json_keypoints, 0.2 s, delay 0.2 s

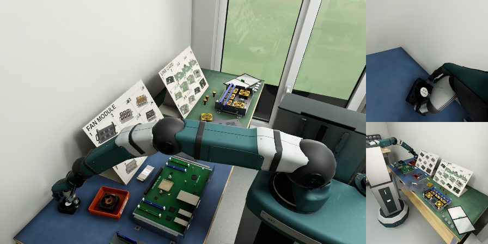R 348 -697 17, 7 2 -100, 27 -96 0, 38, tips 15 10 124, 16 81 125, 7 45 63. Base. Camera 558 -36 832, -66 -43 -62, -55 84 0
{"arm": {"points": [340.3, -699.2, 136.7, 340.5, -669.1, 17.1, 356.1, -724.5, 17.0], "thumb": [14.9, 10.2, 124.0], "index": [15.7, 80.6, 125.3], "middle": [6.5, 44.8, 63.1]}, "base": [0.0, 0.0, 0.000]}

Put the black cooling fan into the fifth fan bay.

{"arm": {"points": [340.5, -699.2, 152.1, 342.8, -676.2, 32.4, 354.2, -716.8, 32.3], "thumb": [18.1, 32.8, 121.5], "index": [16.7, 58.4, 121.7], "middle": [6.5, 44.9, 63.0]}, "base": [0.1, 0.0, 0.000]}
